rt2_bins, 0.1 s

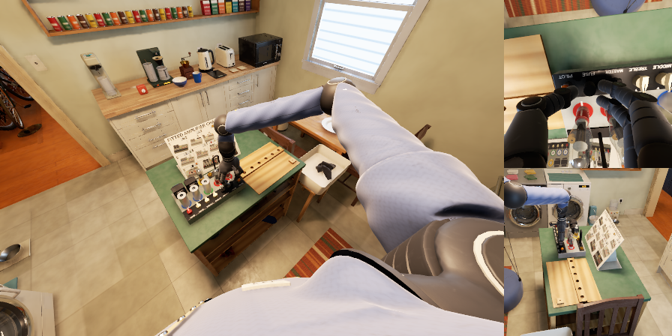R 726 -74 955, -1 0 -100, -24 97 0, 32, tips 0 -28 177, 15 26 178, -15 26 178. Base. Head -17 49. Camera 149 -13 1724, 62 -20 -76, -29 -96 1

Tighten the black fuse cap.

0 128 128 145 128 128 128 201 128 128 128 128 128 128 128 128 128 128 128 128 128 128
